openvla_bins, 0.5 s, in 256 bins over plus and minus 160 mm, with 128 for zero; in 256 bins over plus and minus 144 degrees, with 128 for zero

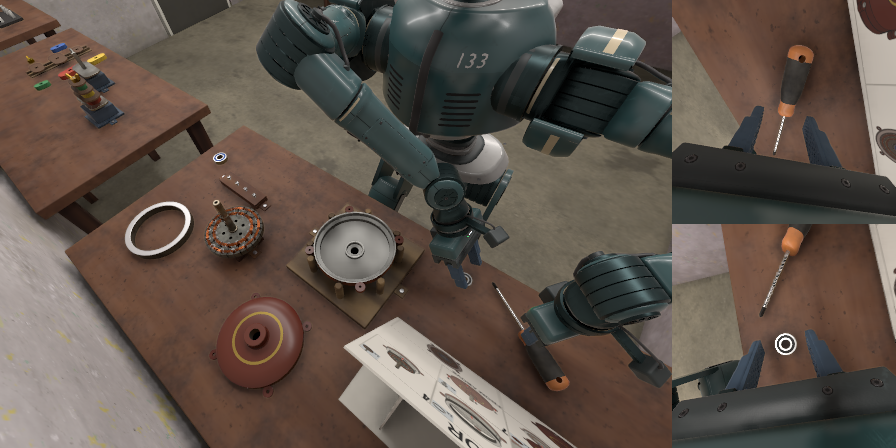R 262 92 610, 43 74 52, -63 66 -41, 52. L 348 179 510, 19 52 83, -95 32 2, 50. Base. Camera 623, -8 -57 -82

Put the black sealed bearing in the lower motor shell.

131 140 146 128 128 128 121 128 128 128 128 128 128 116 128 128 128
